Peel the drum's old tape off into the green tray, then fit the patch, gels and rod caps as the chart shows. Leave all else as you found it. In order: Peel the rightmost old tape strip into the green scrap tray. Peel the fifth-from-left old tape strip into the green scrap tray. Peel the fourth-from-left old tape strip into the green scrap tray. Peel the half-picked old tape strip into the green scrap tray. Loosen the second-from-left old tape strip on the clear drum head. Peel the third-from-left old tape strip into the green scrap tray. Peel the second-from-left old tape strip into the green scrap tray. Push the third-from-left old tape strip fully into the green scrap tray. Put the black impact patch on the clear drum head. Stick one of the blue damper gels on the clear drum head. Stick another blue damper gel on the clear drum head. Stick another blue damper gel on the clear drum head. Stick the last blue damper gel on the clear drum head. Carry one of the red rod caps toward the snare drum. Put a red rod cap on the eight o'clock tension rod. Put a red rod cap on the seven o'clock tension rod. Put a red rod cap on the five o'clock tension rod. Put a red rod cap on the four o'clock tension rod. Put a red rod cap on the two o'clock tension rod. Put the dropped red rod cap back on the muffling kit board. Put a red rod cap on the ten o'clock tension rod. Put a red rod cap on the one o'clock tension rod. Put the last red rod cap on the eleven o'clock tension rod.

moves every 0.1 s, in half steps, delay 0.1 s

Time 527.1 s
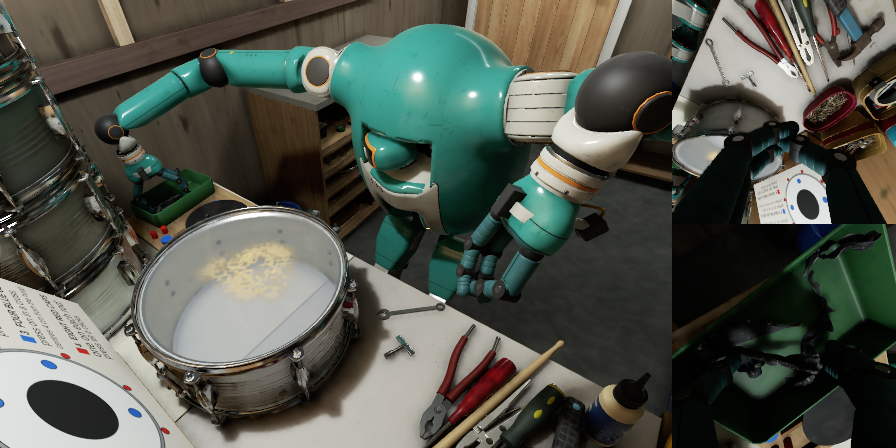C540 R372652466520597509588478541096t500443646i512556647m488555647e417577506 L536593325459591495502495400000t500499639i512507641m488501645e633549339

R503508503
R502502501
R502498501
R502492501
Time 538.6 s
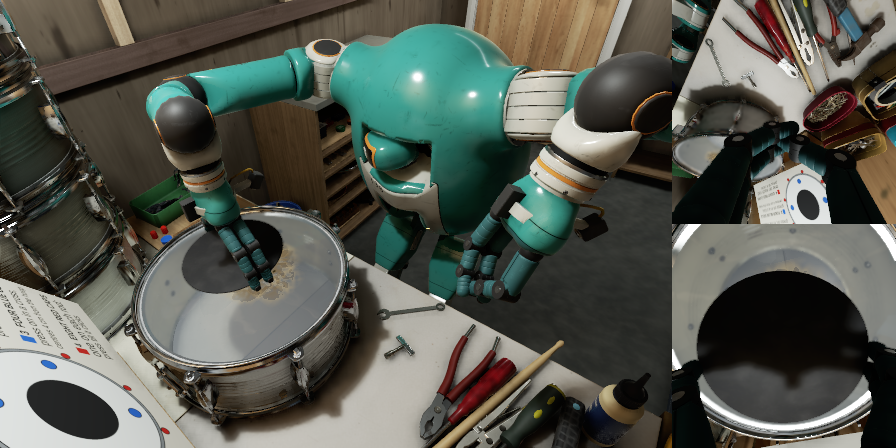C540 R452612365501600500567500425126t500408635i512589637m488589637e421569432 L536593325459591495502495400000t500499639i512507641m488501645e633549339

R499518498
R501536496
R503542495
R503536495
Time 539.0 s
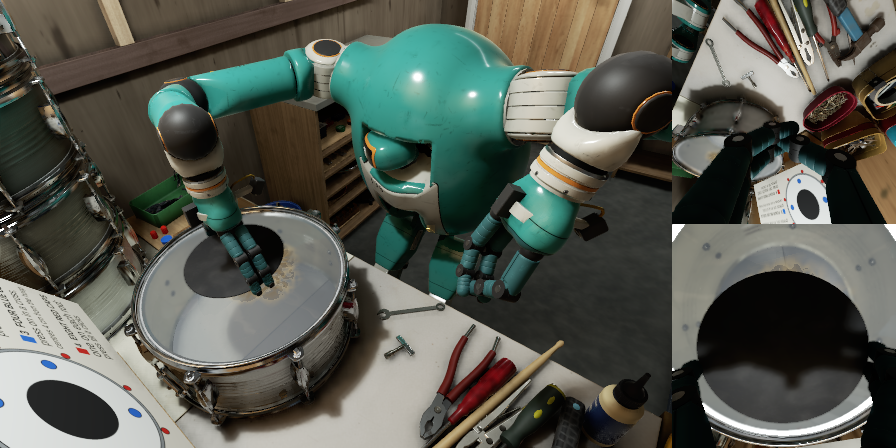C540 R452616364501600500566500425126t500408635i512589637m488589637e421572432 L536593325459591495502495400000t500499639i512507641m488501645e633549339

R501528498
R502520499
R500518500
R500516500
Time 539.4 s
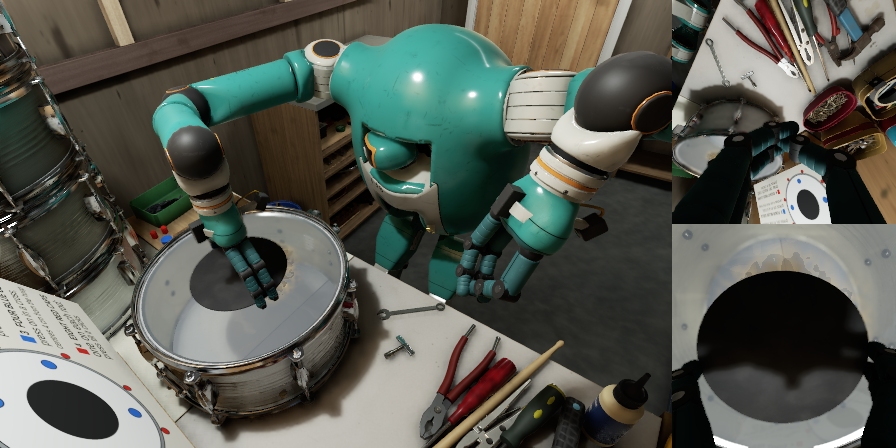C540 R452622364501600500567499425126t500408635i512589637m488589637e421575432 L536593325459591495502495400000t500499639i512507641m488501645e633549339

R500510500t500512507i500490505
hold
hold
R500500500500500500500
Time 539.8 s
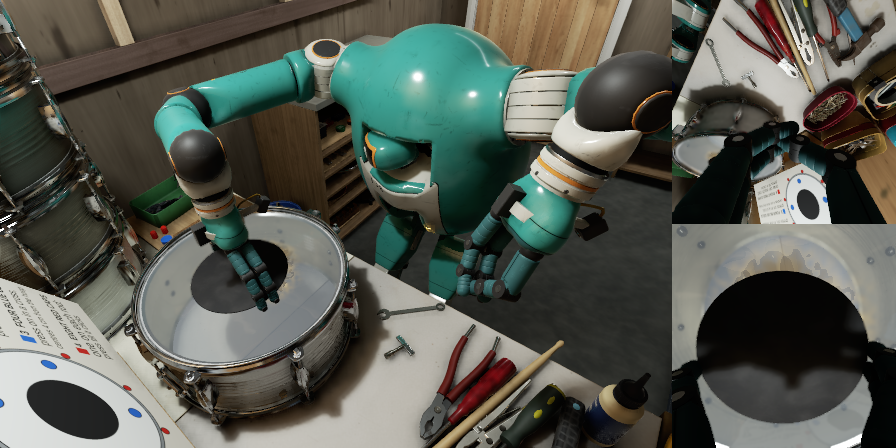C540 R452623364501600500567499425126t500407634i512589637m488589637e421576432 L536593326459591495502495400000t500499639i512507641m488501645e633549339

hold
hold
hold
R500500500
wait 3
